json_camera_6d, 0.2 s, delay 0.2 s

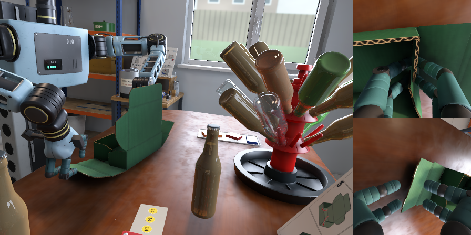R -282 131 635, -4 72 69, 10 -69 72, 33, tips 19 -25 109, 19 25 109, -19 25 110, -19 -25 110. L -125 91 945, 1 97 25, 53 -21 82, 0, tips 20 8 130, 19 -6 130, -19 -7 131, -19 9 130. Base. Camera 1136, 7 -96 -29
{"right": {"position": [-0.282, 0.131, 0.635], "rotation": [-0.995, -0.092, 0.045, 0.096, -0.687, 0.721], "gripper": 0.033, "thumb": [0.019, -0.025, 0.109], "index": [0.019, 0.025, 0.109], "middle": [-0.019, 0.025, 0.110], "ring": [-0.019, -0.025, 0.110]}, "left": {"position": [-0.125, 0.091, 0.945], "rotation": [-0.849, -0.123, 0.514, 0.528, -0.214, 0.821], "gripper": 0.000, "thumb": [0.020, 0.008, 0.130], "index": [0.019, -0.006, 0.130], "middle": [-0.019, -0.007, 0.131], "ring": [-0.019, 0.009, 0.130]}, "base": [0.000, 0.000, 0.000]}

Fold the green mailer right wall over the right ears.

{"right": {"position": [-0.280, 0.161, 0.656], "rotation": [-0.995, -0.091, 0.047, 0.097, -0.685, 0.722], "gripper": 0.033, "thumb": [0.019, -0.025, 0.109], "index": [0.019, 0.025, 0.109], "middle": [-0.019, 0.025, 0.109], "ring": [-0.019, -0.025, 0.109]}, "left": {"position": [-0.126, 0.099, 0.948], "rotation": [-0.848, -0.113, 0.517, 0.529, -0.216, 0.821], "gripper": 0.000, "thumb": [0.020, 0.001, 0.127], "index": [0.019, -0.008, 0.133], "middle": [-0.019, -0.001, 0.128], "ring": [-0.019, 0.001, 0.127]}, "base": [0.000, 0.000, 0.000]}
